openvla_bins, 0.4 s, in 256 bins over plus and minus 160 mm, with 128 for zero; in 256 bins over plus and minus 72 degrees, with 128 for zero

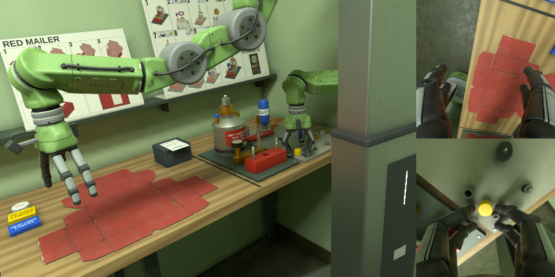R 332 48 1141, 12 94 32, 98 -5 -20, 32, tips 18 -24 146, 18 24 146, -18 24 146, -18 -24 146. L -309 107 687, 12 94 31, -73 -13 67, 126, tips 18 74 147, 18 -74 147, -18 -74 147, -18 74 147. Base. Camera 458, -12 -94 -31

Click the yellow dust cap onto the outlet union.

128 128 128 128 127 128 29 128 136 127 128 119 126 128 119 126 128 137 126 128 128 128 128 128 128 255 128 128 128 128 128 128 128 128 128 128 128 128 128 128 128
